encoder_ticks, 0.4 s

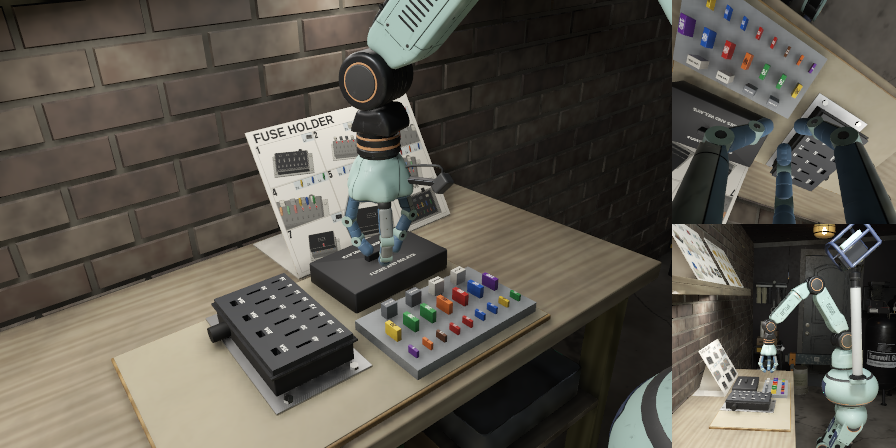R joints -23 21 112 -3 42 -70, 411 172 167, 0 0 -100, -9 100 0, 28, tips 0 -23 147, 19 11 147, -19 11 147. Torso joints 306. Base. Camera -175 546 555, 80 -41 -44, -48 -87 -6
1792,2291,3322,2010,2522,1247,28,0,-23,147,19,11,147,-19,11,147,306,0,0,2048

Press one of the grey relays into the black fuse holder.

1812,2299,3314,2013,2520,1225,30,0,-23,147,20,11,147,-20,11,147,306,0,0,2048
